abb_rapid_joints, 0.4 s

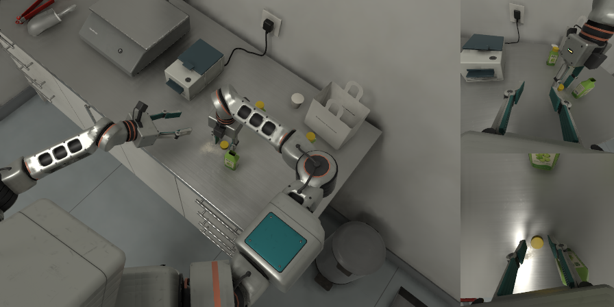R joints 98 48 -107 90 -113 94 -132, 587 -346 22, 0 0 -100, -58 -81 0, 54. L joints 68 8 -74 83 -134 45 -2, 632 -202 103, 38 -79 -48, -90 -44 0, 64. Torso joints 315. Camera -13 -268 1175, 44 -7 -90, -9 -100 4
T_ROB_R: MoveAbsJ [98.2,47.9,-107.3,90.0,-112.6,93.6,-131.9], vmax, fine, tool0;
T_ROB_R: g_MoveTo 54.0;
T_ROB_L: MoveAbsJ [67.7,7.8,-73.8,83.0,-134.3,44.7,-2.4], vmax, fine, tool0;
T_ROB_L: g_MoveTo 64.2;
Set_torso [315.1];

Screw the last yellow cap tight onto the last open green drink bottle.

T_ROB_R: g_MoveTo 19.0;
